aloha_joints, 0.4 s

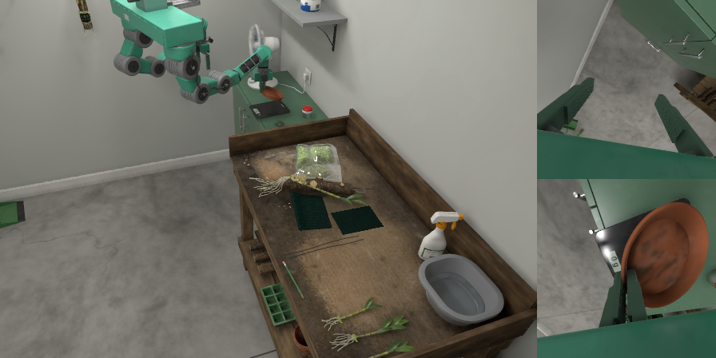R joints -16 20 51 30 136 128 80, 565 -71 926, -4 1 -100, 94 -34 -4, 6. L joints 11 -38 92 63 107 162 96, 398 312 1017, 0 0 -100, 0 -100 0, 104. Torso joints 486. Base. Camera -753 -1832 2047, 48 61 -63, 79 -61 0
[0.188, -0.655, 1.605, 1.105, 1.869, 2.836, 1.682, 1.00, -0.273, 0.343, 0.886, 0.521, 2.371, 2.229, 1.402, 0.05, 0.486, 0.000, 0.000, 0.000]

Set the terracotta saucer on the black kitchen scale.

[0.188, -0.651, 1.604, 1.102, 1.870, 2.836, 1.682, 1.00, -0.256, 0.382, 0.787, 0.525, 2.428, 2.117, 1.451, 0.00, 0.487, 0.000, 0.000, 0.000]
